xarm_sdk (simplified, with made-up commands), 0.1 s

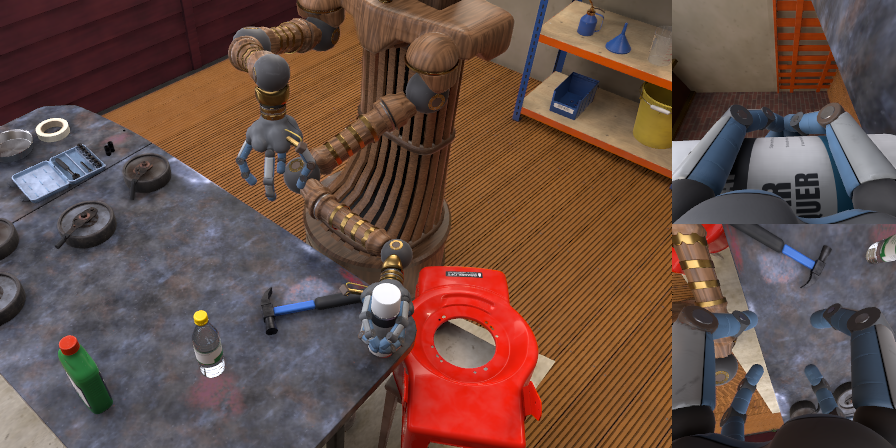R 680 285 1025, 10 9 -99, 66 -75 0, 99, tips 0 -59 179, 59 0 179, 0 59 179, -59 0 179. L 737 714 834, 81 59 -3, 40 -58 -71, 2, tips 0 10 171, 9 0 170, -1 -12 169, -11 0 170. Camera 1372 1265 2064, -48 -52 -71, -74 67 0
right.set_servo_cartesian([679.7, 284.5, 1024.5, -179.9, -7.9, 41.4])
right.set_gripper_position(431)
right.move_thumb(0.0, -59.2, 179.0)
right.move_index(59.2, 0.0, 178.9)
right.move_middle(-0.2, 59.4, 178.9)
right.move_ring(-59.0, 0.0, 178.9)
left.set_servo_cartesian([736.9, 713.9, 834.0, -92.4, -44.8, -52.3])
left.set_gripper_position(10)
left.move_thumb(0.0, 10.1, 171.1)
left.move_index(9.1, -0.3, 169.8)
left.move_middle(-0.6, -11.8, 169.0)
left.move_ring(-10.6, -0.3, 169.7)

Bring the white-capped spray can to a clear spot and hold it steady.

right.set_servo_cartesian([679.5, 284.0, 1024.7, -179.9, -8.0, 41.4])
right.move_thumb(0.0, -59.2, 179.3)
right.move_index(59.4, 0.0, 178.3)
right.move_middle(-0.2, 59.8, 178.6)
right.move_ring(-59.8, 0.0, 179.0)
left.set_servo_cartesian([737.4, 692.3, 862.7, -93.0, -44.8, -53.6])
left.set_gripper_position(0)
left.move_thumb(0.0, -5.4, 160.1)
left.move_index(-13.9, 1.7, 153.3)
left.move_middle(0.4, 7.2, 157.6)
left.move_ring(12.9, 1.2, 153.3)
